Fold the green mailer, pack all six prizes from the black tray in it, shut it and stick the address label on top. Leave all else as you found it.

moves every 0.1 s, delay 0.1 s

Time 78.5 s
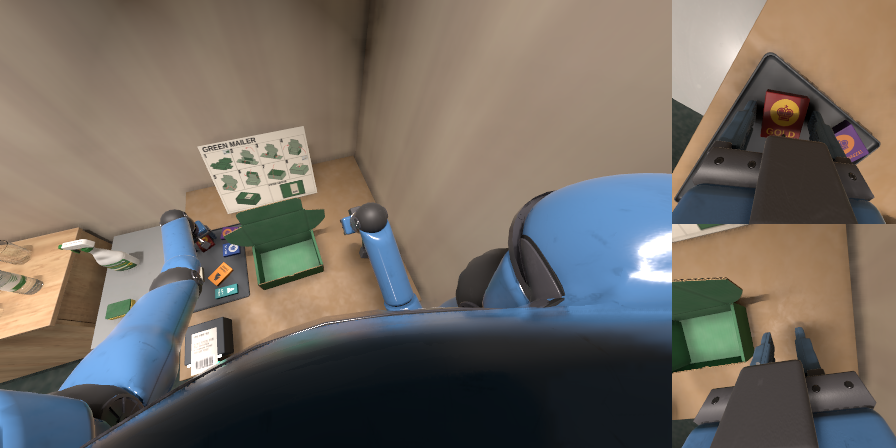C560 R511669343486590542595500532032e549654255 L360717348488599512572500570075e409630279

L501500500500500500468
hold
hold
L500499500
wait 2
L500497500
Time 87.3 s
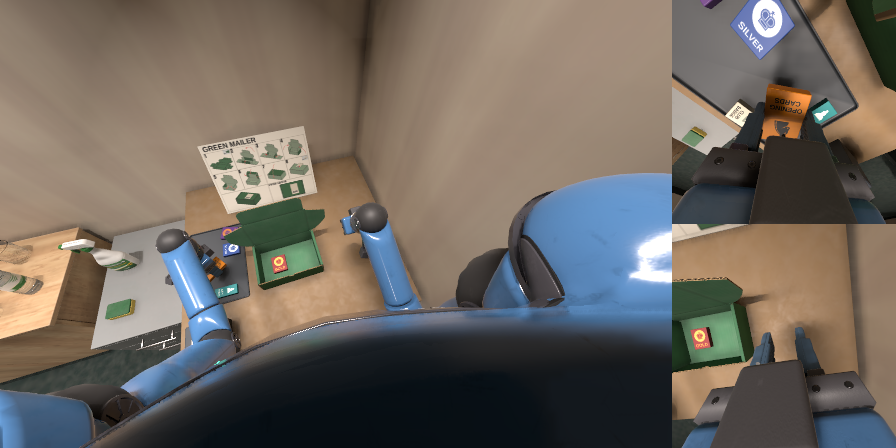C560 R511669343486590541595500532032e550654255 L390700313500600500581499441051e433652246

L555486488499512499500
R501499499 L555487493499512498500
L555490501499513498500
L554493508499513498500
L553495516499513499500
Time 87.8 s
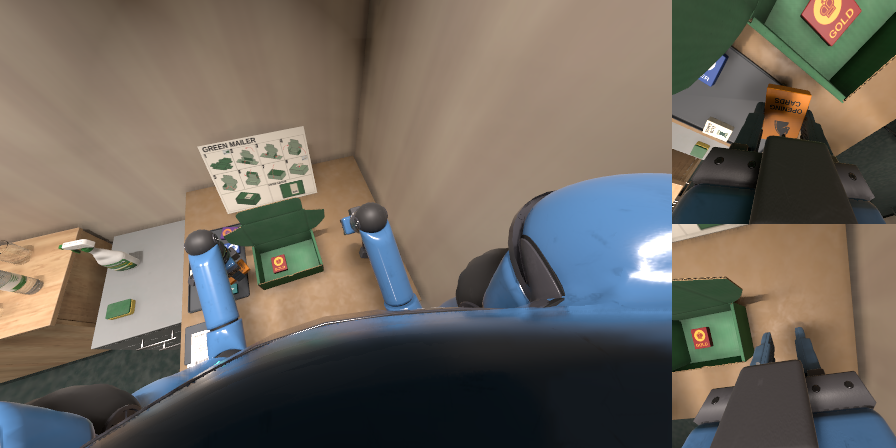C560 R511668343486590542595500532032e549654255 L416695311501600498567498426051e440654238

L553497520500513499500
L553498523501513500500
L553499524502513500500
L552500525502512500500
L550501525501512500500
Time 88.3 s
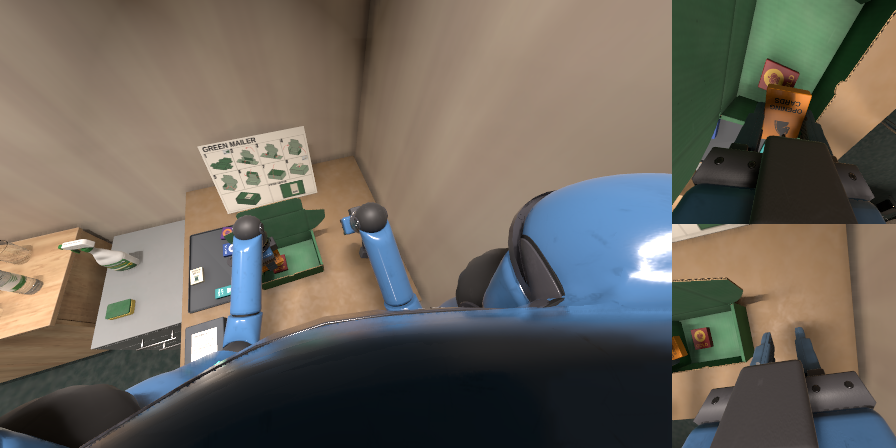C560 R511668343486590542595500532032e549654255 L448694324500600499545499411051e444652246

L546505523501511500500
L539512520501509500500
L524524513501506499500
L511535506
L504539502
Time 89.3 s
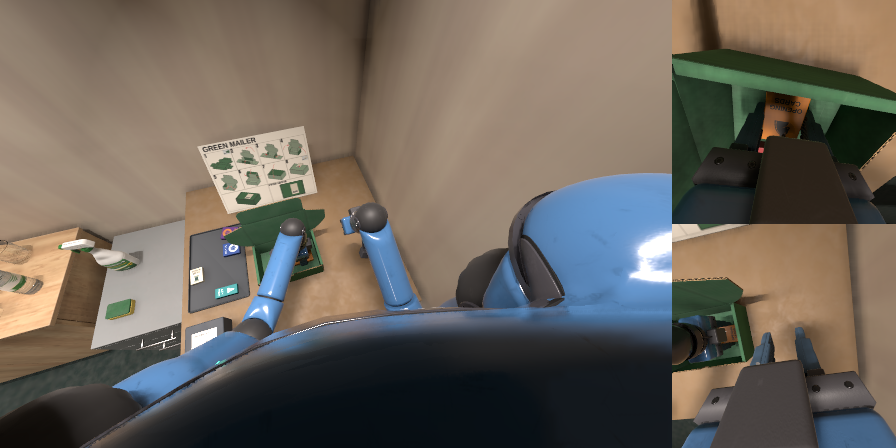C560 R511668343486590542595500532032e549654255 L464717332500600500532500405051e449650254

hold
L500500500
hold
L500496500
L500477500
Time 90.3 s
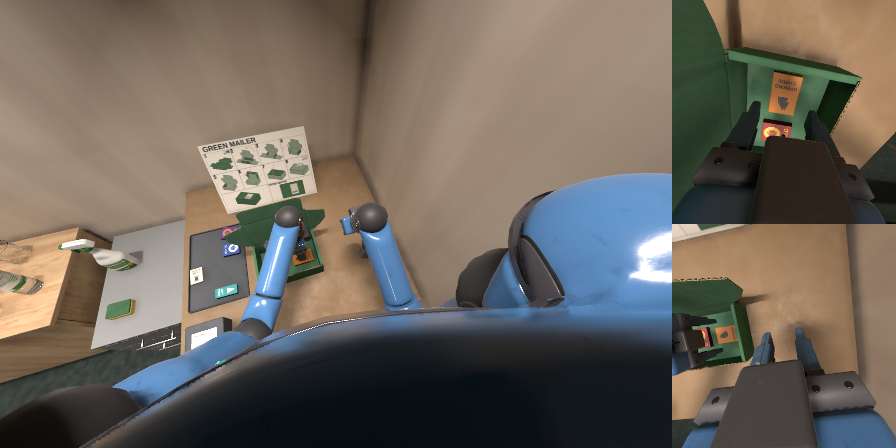C560 R511668343486590542595500532032e549654255 L463695332501600501532501405064e447651253

L450500481503501496500
L448501481504500496500
L449502482504500496500
L450502483503500496500
L450502484503500496500
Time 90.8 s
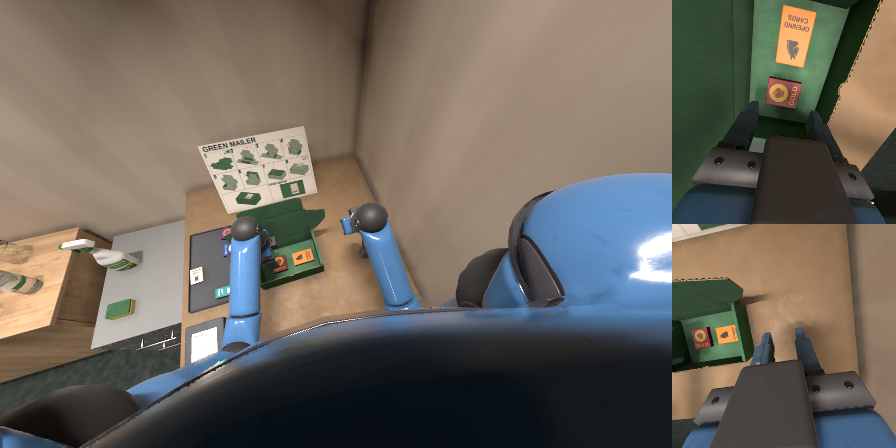C560 R511668343486590542595500532032e550654255 L436695322509599507532504405069e442653240

L449504485504500497500
L448505488504500497500
L448506493503501497500
L451508503501501498500
L455509515500501499500
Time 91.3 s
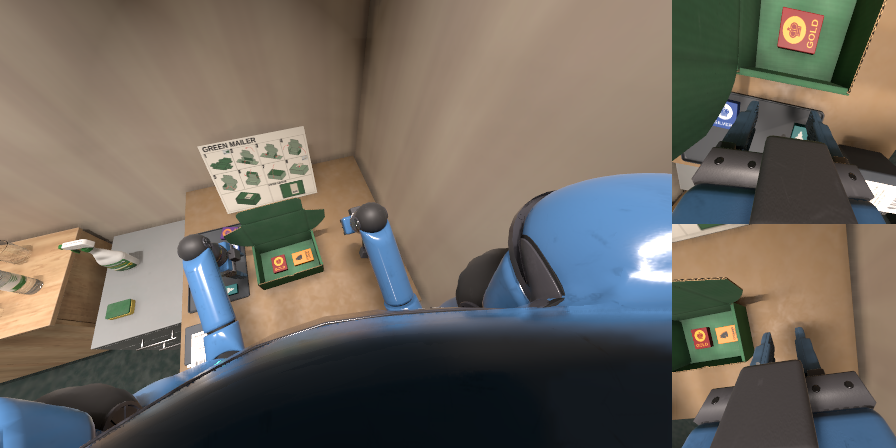C560 R511668343486590542595500532032e549654255 L406698317517598514531508405069e436653241

L461509529498502499500
L468509539496502500500
L474509545494502502500
L479508545494502502500
L488504528
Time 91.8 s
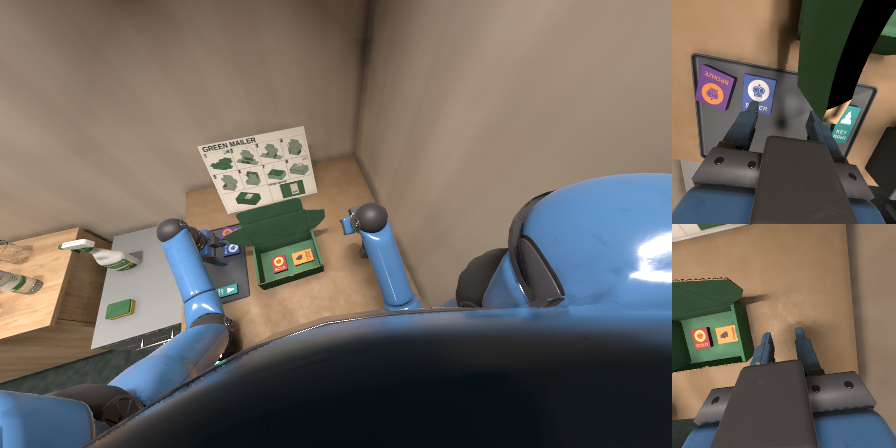C560 R511668343486590542595500532032e549654255 L389703336518598505527500404069e421643265

L497500509499501501500
L500499500
hold
L501502500
L502512501
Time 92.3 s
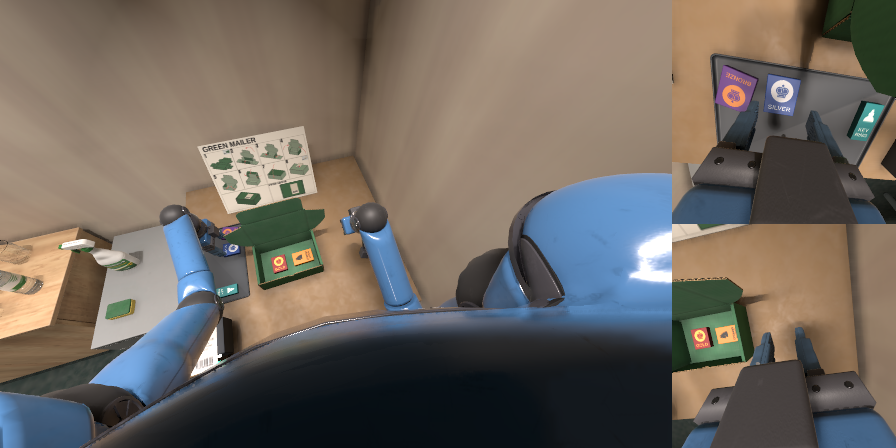C560 R511668343486590542595500532032e549654255 L387703339517598504527499404069e419641269

L502522502500499500500
L502523502
L503520501
L503516500
L503513500
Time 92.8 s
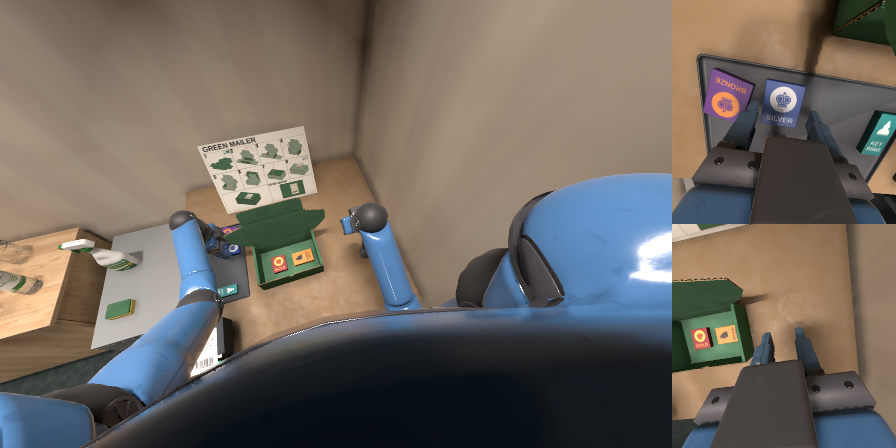C560 R511668343486590542595500532032e549654255 L389715339517598504527499404069e419640270

L502508501
hold
hold
L500499500500499500474
hold
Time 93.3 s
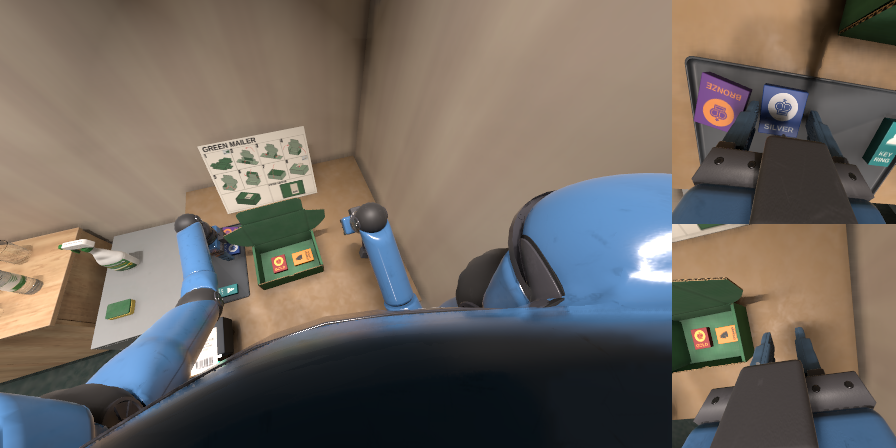C560 R511668343486590542595500532032e549654255 L389717340517598504528499404069e419640270

hold
hold
hold
hold
L500497499
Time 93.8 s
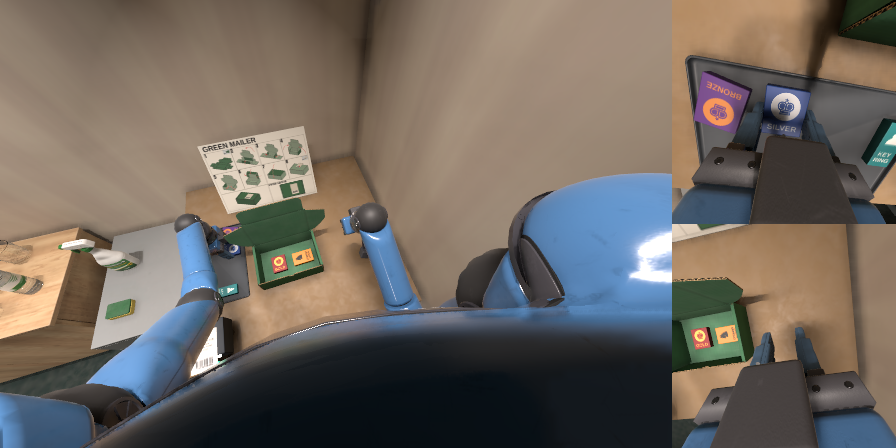C560 R511668343486590542595500532032e549654255 L389717340517598504528499404054e419640270

L500484499
L499470500
L500464500
L501466499
L501479500500501500500
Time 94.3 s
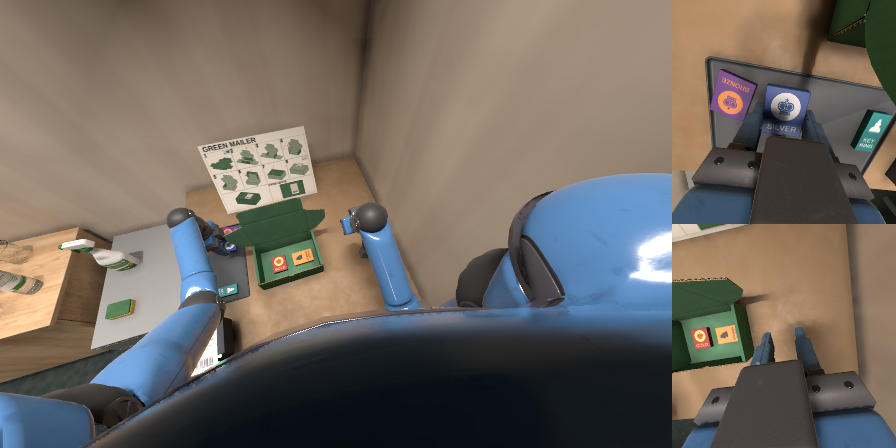C560 R511668343486590542595500532032e549654255 L389702339517599505528500404054e420642268

L500493500
hold
hold
L505496479503499499500
L512493458505499499500
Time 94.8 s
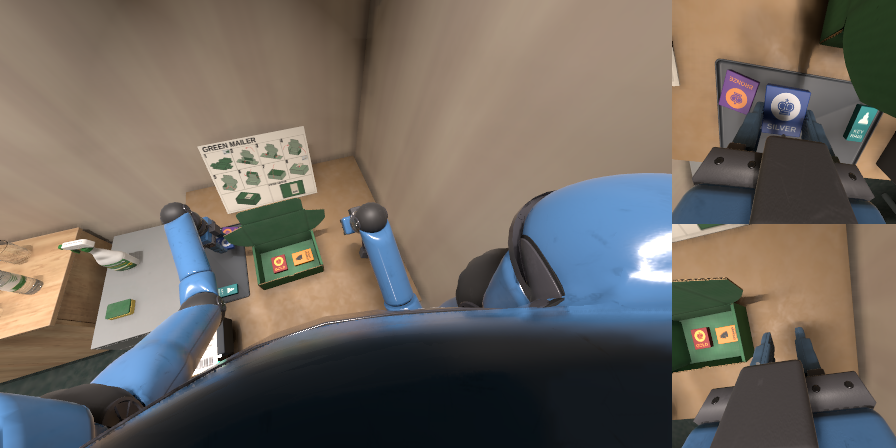C560 R511669342486590541595500532032e550654254 L390700336517598506528501404054e422644264

L519492451506499499500
L524491455505499499500
L532491465503499499500
L541492477502499498500
L547493491500499499500
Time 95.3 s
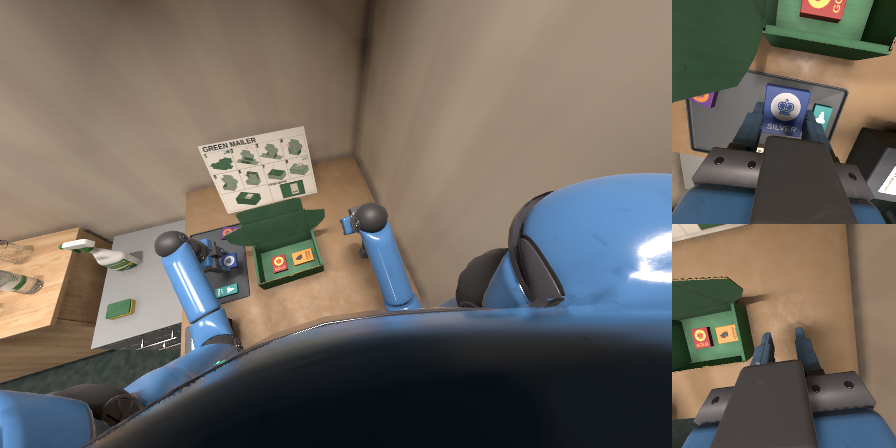C560 R511668343486590542595500532032e549654256 L403696317518597515530509405054e436653241

L551494502498499500500
L552495509497500500500
L552496513497500499500
L551498515498500500500
L551499516498499500500
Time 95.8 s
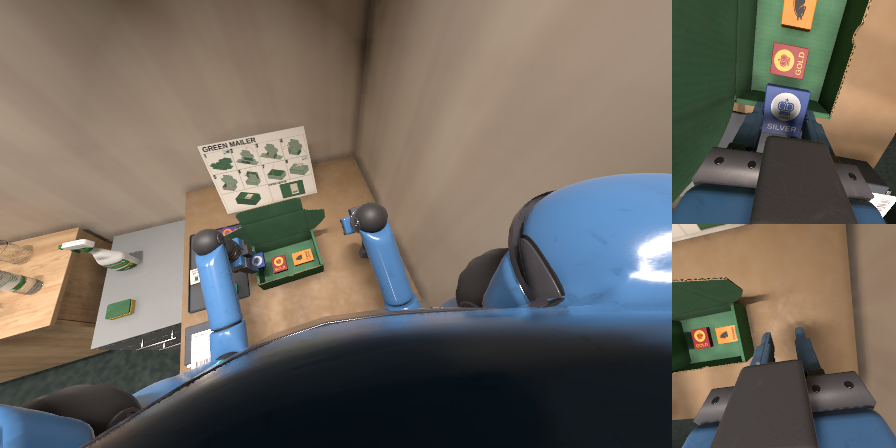C560 R511668343486590542595500532032e549654255 L430693320517598511531505405054e441654238

L551499517497499500500
L550500518497500500500
L547504517498500500500
L541508515498500499500
L530518511
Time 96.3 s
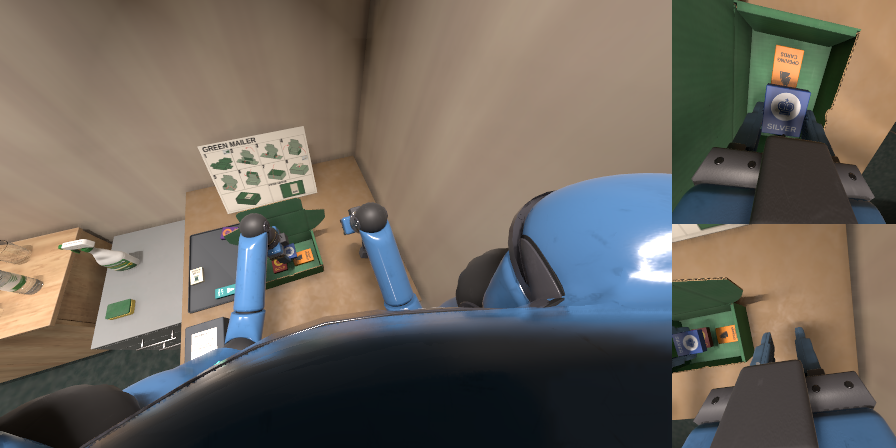C560 R511668343486590542595500532032e549654255 L459695329516599506532500405054e445652247

L518528506
L508531503
L502531501500500500500
L500525500
L500518500
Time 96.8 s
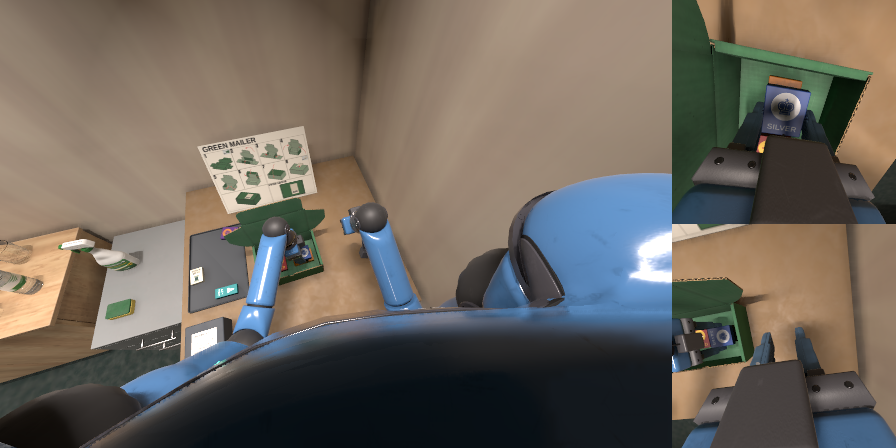C560 R511668343486590542595500532032e549654255 L464709331517598505532499405054e446652249

L500510500
L500503499500500500513
hold
hold
hold
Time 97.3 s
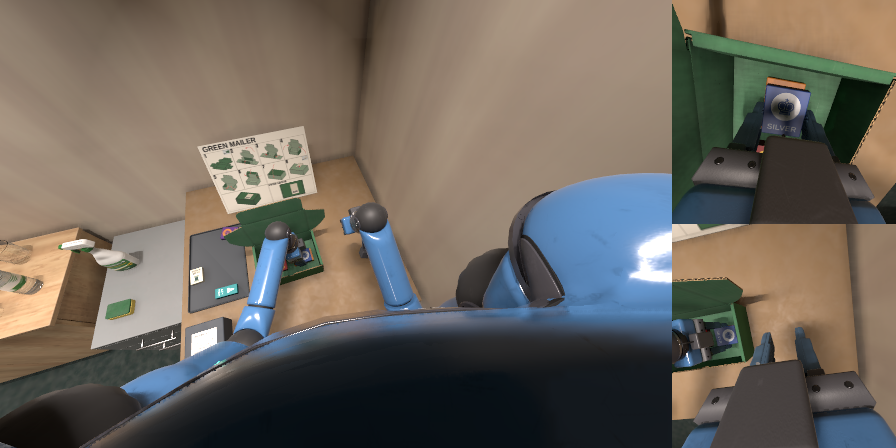C560 R511668343486590542595500532032e549654255 L464713331517598505532499405054e446652249

hold
hold
L500497500
L500481500
L500463500
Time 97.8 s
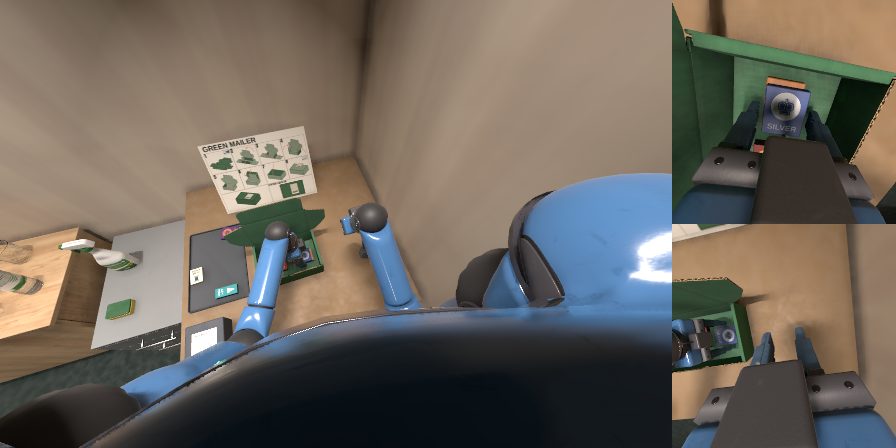C560 R511668343486590542595500532032e549654255 L464712331517598505532499405067e446652248

L500455501
L497459499500500500513
L479475493500500501500
L460493486499499502500
L451502482499499502500
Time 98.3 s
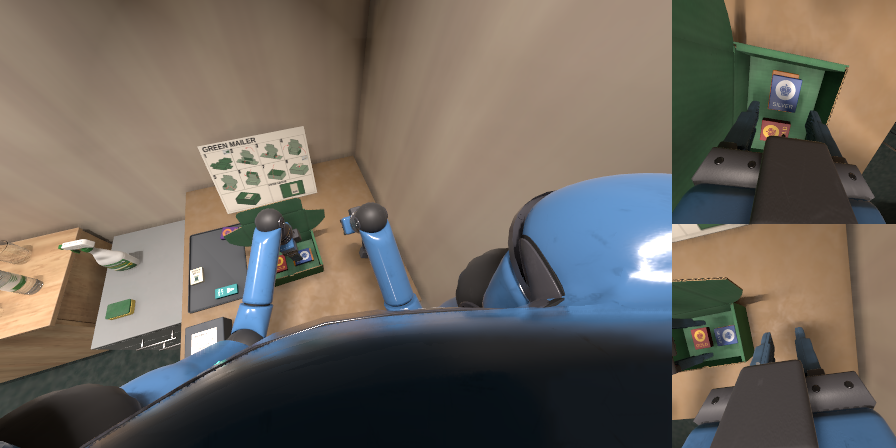C560 R511669343486590542595500532032e549654255 L454693328515599505532500405072e444652247

L450503482499500503500
L451503483499500503500
L451503484500500503500
L451504484500500503500
L451504484500500503500
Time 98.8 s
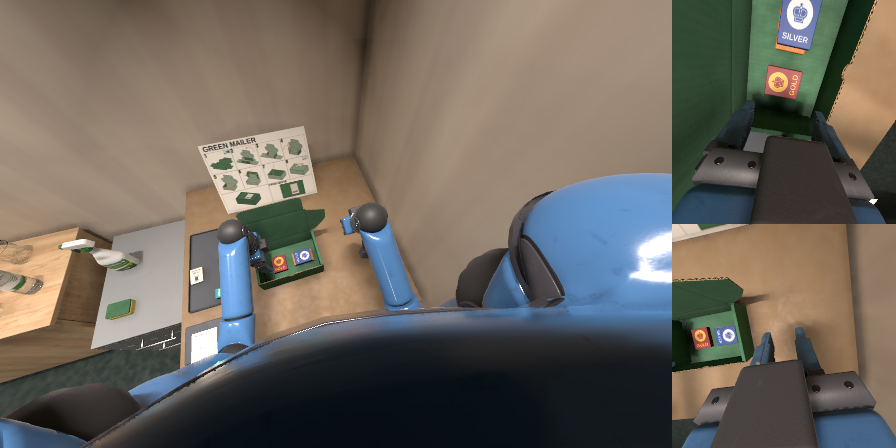C560 R511668343486590542595500532032e549654255 L430695320512599505532501405080e441653240

L450505486499499503500
L449506488499499504500
L449506490
L449507492499499503500
L448507495499499504500
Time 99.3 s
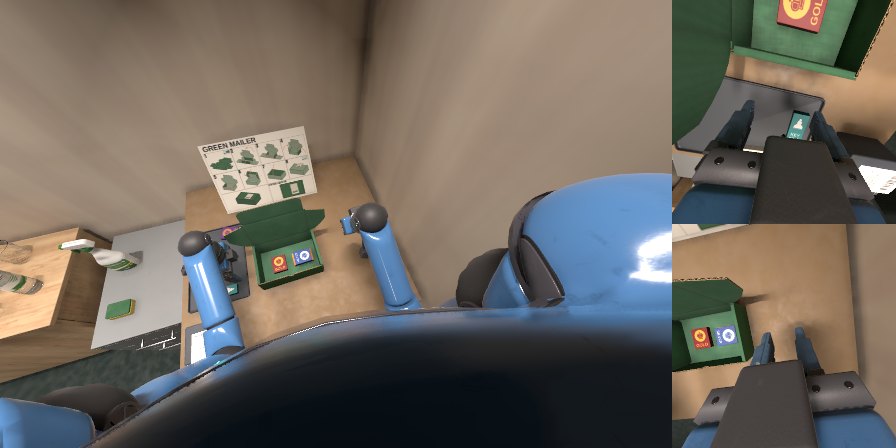C560 R511668343486590542595500532032e549654255 L403698313507600504533502406080e436653242

L448507497499499504500
L448507499498499503500
L448508501498499503500
L448508502498499503500
L452506502498499503500
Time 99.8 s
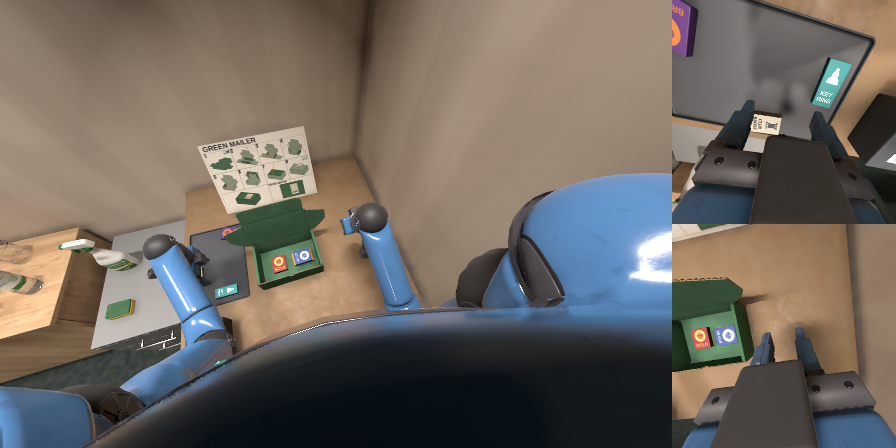C560 R511668343486590542595500532032e549654255 L372703312502600501535500406080e424649251

L470503501
L489501501
hold
hold
L501499500
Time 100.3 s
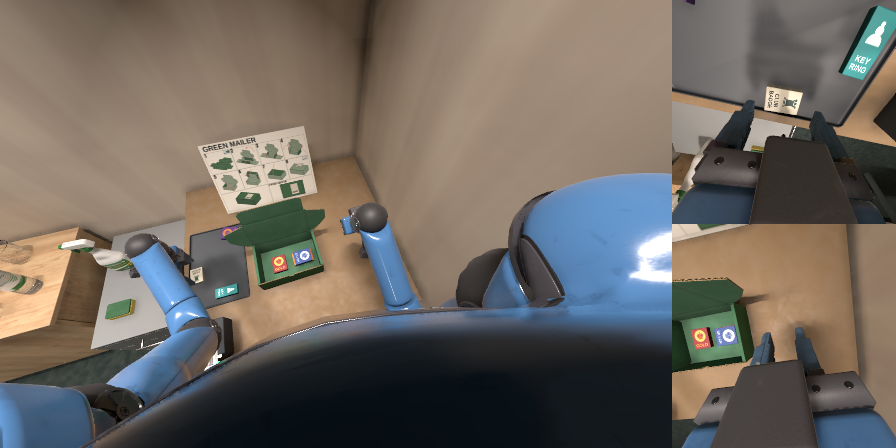C560 R511668343486590542595500532032e549654255 L364704312500600500536500407080e419647254

hold
L499506500
L499518500
L498524500
L499522500
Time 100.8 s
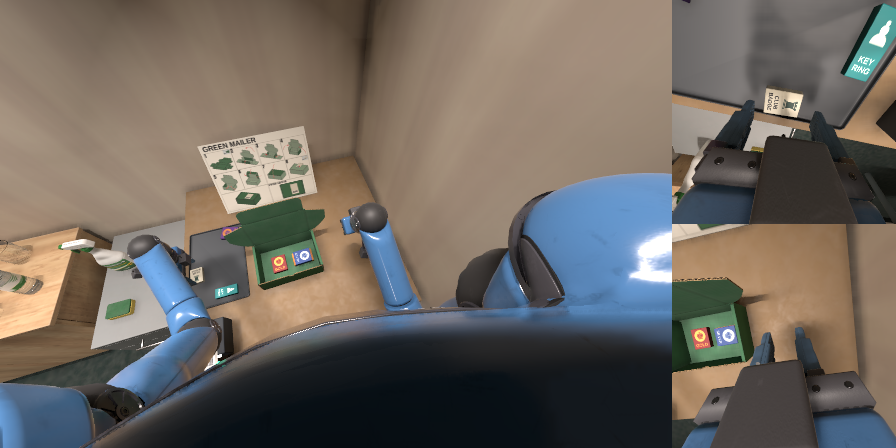C560 R511668343486590542595500532032e549654255 L364709312500600500536500407080e419647254

L499518500
L500516500
L500511500
L500505500
hold
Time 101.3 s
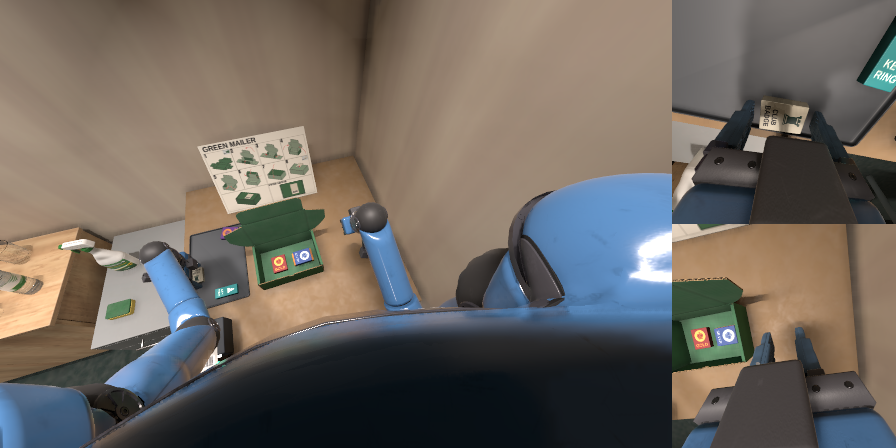C560 R511668343486590542595500532032e549654255 L364717312500600500536500407080e418646255

hold
L501500499500500500468
hold
L500499500
hold
hold
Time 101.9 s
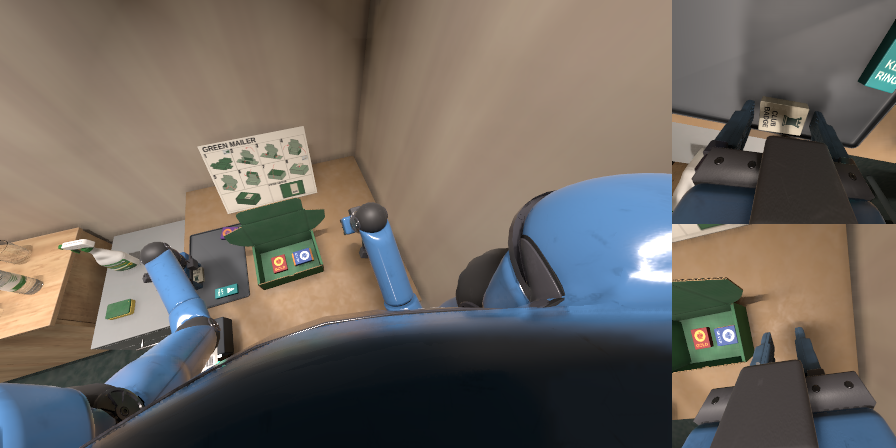C560 R511668343486590542595500532032e549654255 L364717312500600500536500407069e418646255

hold
hold
hold
L500498500
L500484500
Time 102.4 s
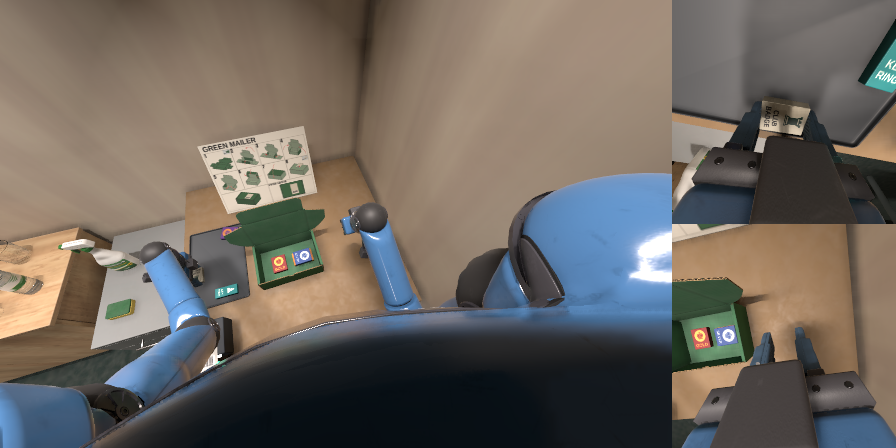C560 R511668343486590542595500532032e549654255 L364717312500600500536500407059e418646255

L500470500
L500463500
L500465499
L500479500
L500494500
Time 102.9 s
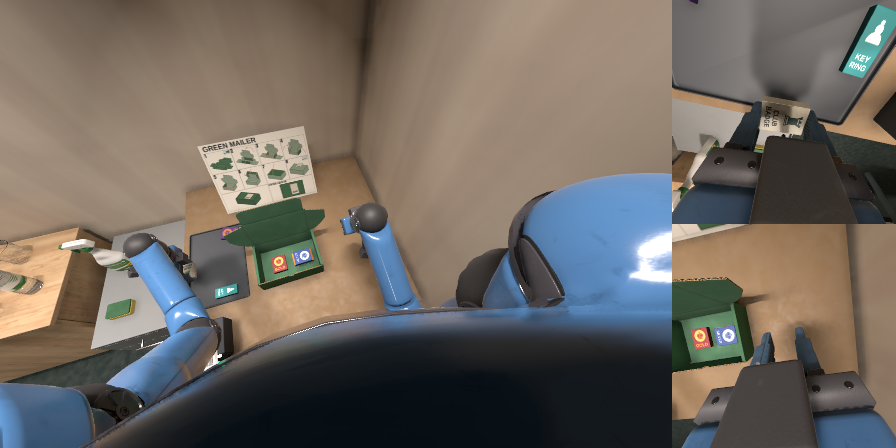C560 R511668343486590542595500532032e549654255 L364701312500600500536500407059e419647254

L500500500
hold
L504499500
L524496498
L545493497501501501500
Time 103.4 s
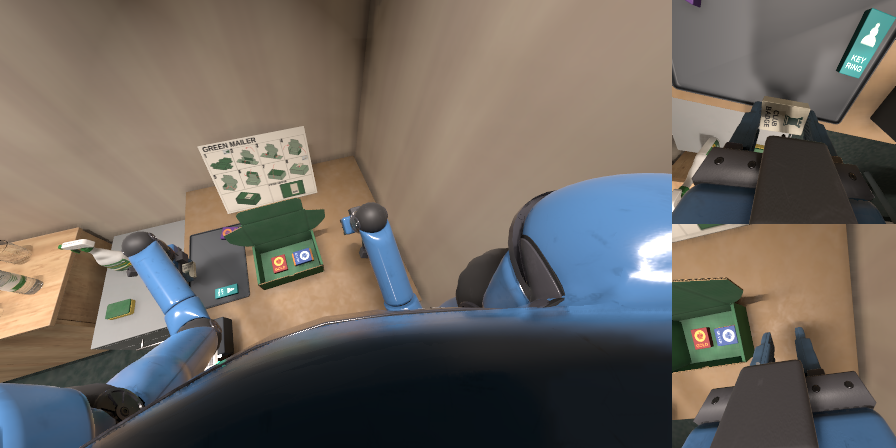C560 R511668343486590542595500532032e550654255 L368701312500600500536500407059e422648253

L555493497502502501500
L556492497501502500500
L555493499501502499500
L554494502
L555494505500501499500
